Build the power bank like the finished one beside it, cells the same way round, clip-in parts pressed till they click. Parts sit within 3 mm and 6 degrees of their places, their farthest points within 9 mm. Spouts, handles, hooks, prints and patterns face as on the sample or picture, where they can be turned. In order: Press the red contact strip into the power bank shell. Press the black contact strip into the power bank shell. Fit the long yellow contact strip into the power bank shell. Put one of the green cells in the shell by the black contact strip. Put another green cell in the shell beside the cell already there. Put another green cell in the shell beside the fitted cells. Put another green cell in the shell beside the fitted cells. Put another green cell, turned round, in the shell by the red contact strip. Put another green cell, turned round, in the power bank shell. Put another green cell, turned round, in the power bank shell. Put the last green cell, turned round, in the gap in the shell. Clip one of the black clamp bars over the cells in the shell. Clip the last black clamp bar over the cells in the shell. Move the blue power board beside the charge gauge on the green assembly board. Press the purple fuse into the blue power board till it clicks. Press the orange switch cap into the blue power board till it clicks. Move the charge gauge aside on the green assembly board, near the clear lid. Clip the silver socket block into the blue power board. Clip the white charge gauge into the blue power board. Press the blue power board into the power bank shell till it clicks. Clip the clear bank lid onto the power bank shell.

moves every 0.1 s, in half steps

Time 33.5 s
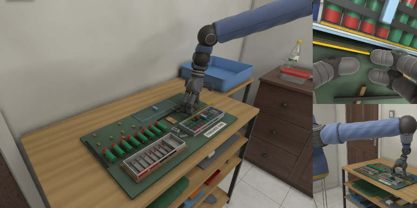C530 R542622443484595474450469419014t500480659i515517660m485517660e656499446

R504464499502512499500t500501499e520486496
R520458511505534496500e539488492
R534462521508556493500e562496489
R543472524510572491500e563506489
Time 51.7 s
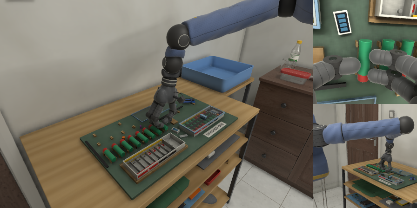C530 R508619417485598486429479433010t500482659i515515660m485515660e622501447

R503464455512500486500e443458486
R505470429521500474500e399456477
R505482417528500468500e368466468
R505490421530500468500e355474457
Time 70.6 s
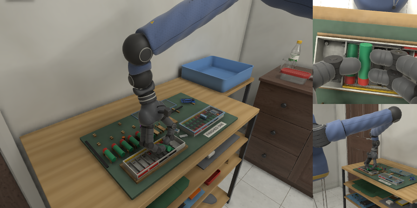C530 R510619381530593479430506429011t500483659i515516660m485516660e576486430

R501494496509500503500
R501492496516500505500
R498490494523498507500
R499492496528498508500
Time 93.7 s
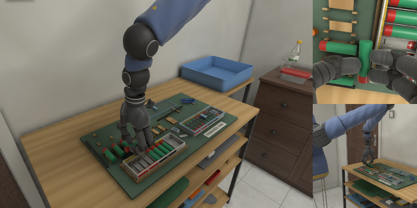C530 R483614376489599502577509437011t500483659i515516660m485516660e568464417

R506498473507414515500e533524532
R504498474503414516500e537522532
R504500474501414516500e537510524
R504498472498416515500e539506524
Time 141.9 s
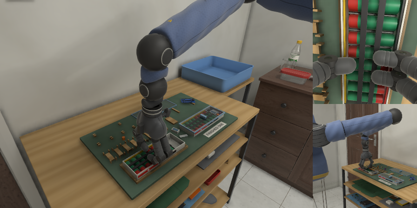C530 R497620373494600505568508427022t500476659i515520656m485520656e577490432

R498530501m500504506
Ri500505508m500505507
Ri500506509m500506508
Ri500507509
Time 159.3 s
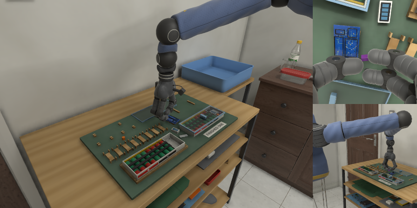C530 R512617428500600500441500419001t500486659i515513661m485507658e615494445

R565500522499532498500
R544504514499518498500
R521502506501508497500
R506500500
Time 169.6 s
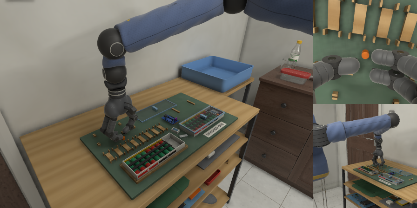C530 R468622400500600500433500425014t500481659i515518660m485518660e567498428

R501518496
R499510498
hold
R501500497
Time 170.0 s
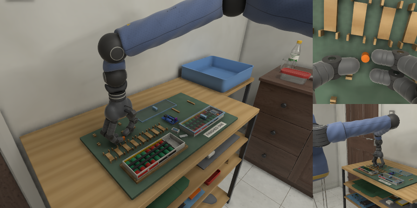C530 R468624401500600500433500425014t500481659i515518660m485518660e566500428

hold
hold
Rt500504500i500495500m500496500
Rt500505500m500495500
Ri500495500m500495500
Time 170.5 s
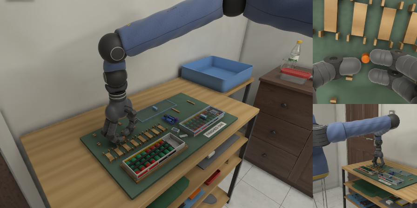C530 R469624401500600500433500425008t500484659i515515660m485515660e566500428

Rt500504500i500495500m500495500
Rt500503500i500495500m500495500
Rt500498500i500500499m500495500
Rt500500499i500498498m500500499
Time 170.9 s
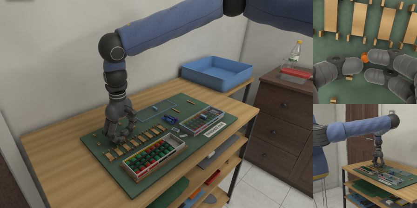C530 R469624400500600500433500425003t500486659i515513661m485510660e566500428

Rt500503498i500497498m500500499
Rt500505497i500496498m500499498
Rt500505497
Rt500503498
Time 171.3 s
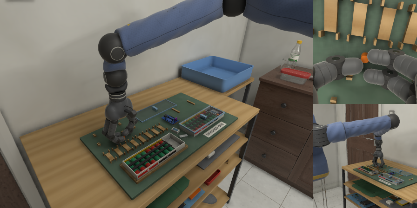C530 R469624400500600500433500425002t500486659i515513660m485509659e566500428

Rt500502499i500497499m500501501
hold
hold
R499494498
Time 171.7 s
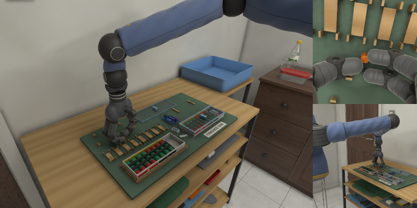C530 R469624400500600500433500425003t500486659i515513660m485509659e566500428

R501488497
R506474500
R519464507500498500500
R549468524500492500500
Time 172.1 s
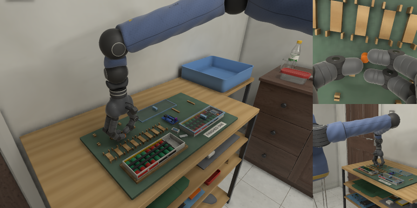C530 R470620401500600500434500425003t500486659i515513660m485509659e569498429

R585480543500484500500e581478538
R607492555500476500500e600484544
R612494557500472500500e605488543
R611498555499470498500m500500499e604490537
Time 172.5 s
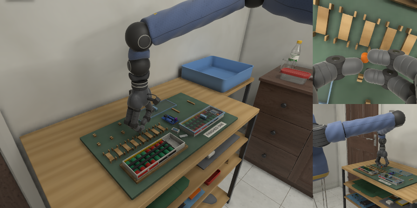C530 R490618412499600500446500416003t500486659i515513661m485510659e588493437

R610496556499470498500t500503498i500496498m500499499e606488532
R607496555499472498500e607490527
R600498551499478498500t500504498i500495498m500499500e597498522
R577502539499486498500e576502516
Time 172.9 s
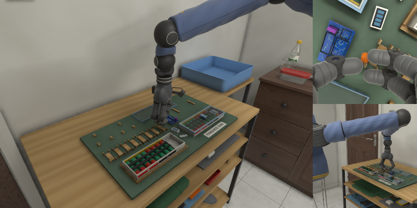C530 R512618424499600500464500407002t500486659i515513660m485509659e611491443

R551504524499492498500
R524504509t500502498i500497498m500501500
Rt500502499i500497499
hold
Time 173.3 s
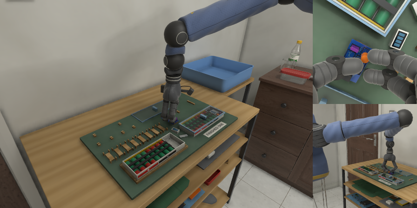C530 R519619427500600500467500406002t500486659i515513661m485509659e617491444

hold
R501504496
R503510495
R501512496
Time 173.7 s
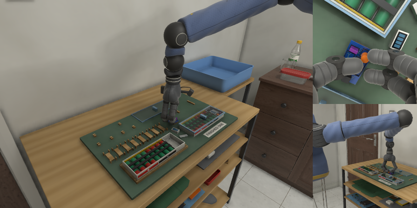C530 R519620427500600500467500406003t500486659i515513661m485509659e617492445

R499506496
R499502496
hold
hold
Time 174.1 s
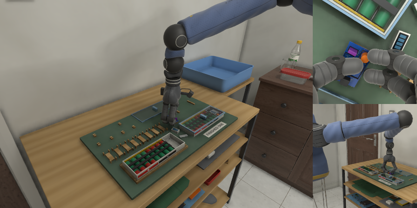C530 R519621427500600500467500406003t500486659i515513661m485509659e617493445

Rt500501499i500499499
Rt500500501i500499500
Rt500498500i500502500m500502500
Rt500497500i500503500m500503500
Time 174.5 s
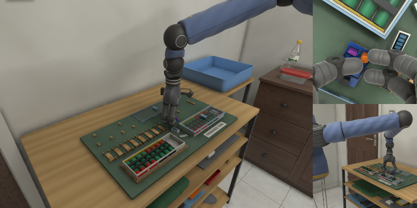C530 R519621427500600500467500406003t500485659i515513661m485510659e617493445

Rt500495500i500505500m500505500
Rt500497500m500505500
Ri500502500m500504501
Rm500503501
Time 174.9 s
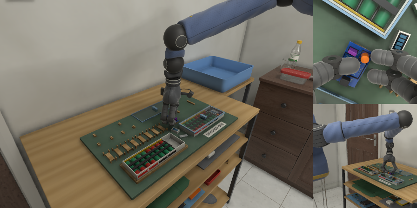C530 R519622427500600500467500406012t500481659i515517661m485515659e617493445

R499494498
R499490498
R499486498
R501484497
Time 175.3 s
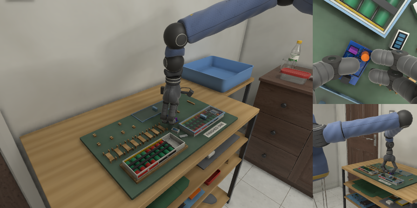C530 R519620427500600500467500406013t500481659i515517661m485516660e617492445

R501486497
R501488497
R499490496
hold
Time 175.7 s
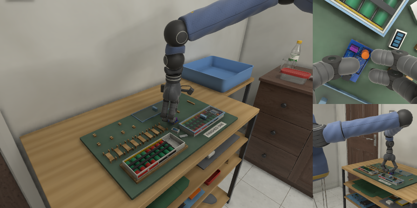C530 R519618427500600500467500406013t500481659i515517661m485517660e618491444

hold
R501498497
hold
R501500497500498500500t500506500i500494500m500496501
R501502497499492503500
R501504497495488504500i500494499m500495500
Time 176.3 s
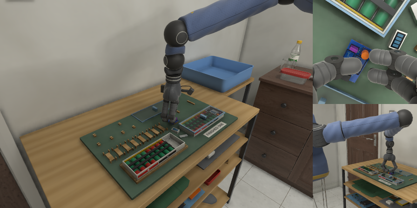C530 R519619427500600499469499405006t500485659i515514661m485514660e618491445

R501504497494486502500t500504500i500494500m500495500
R501504497496488501500t500504500i500495500m500495500
R499504498498494501500t500504500i500496500m500495500
R499504498t500503498i500497498m500497498
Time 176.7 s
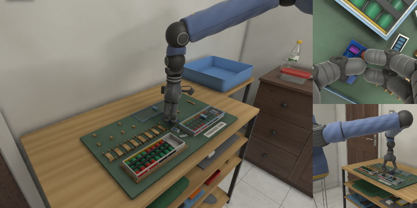C530 R519620427499600496477496403000t500490658i515507660m485508660e619493445

R499506498t500510493i500490494m500490494
R501508497t500517488i500485491m500485490
R501508497t500517488i500485491m500485491
R501510497
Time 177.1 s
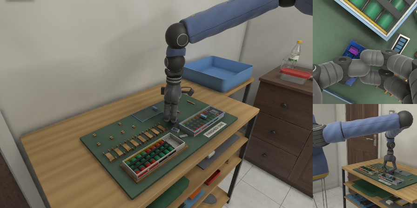C530 R519621427499600496477496403000t500495655i515503656m485504657e619493445

R499514498i500487493e494506500
R499516498t500514491
R501520497i500488495
R501526497
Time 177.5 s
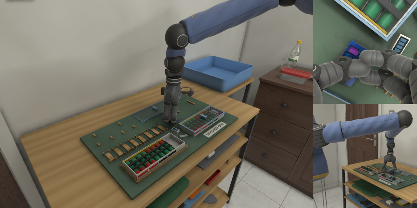C530 R519621427499600496477496403000t500496653i515502655m485503657e618493445

R501528497
R501528497
R501528497
Rt500514493
